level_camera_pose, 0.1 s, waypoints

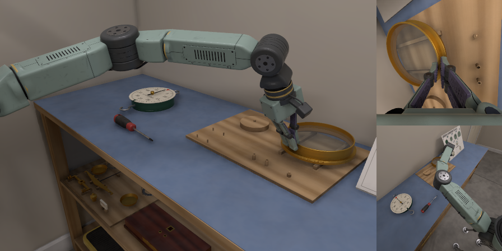R 253 382 712, 34 92 16, -84 38 -40, 5. Base. Camera 444, -1 42 91, 100 3 0
R563595428534592516416538460005 B500500500

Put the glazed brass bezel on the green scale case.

R561583429537591517417540461000
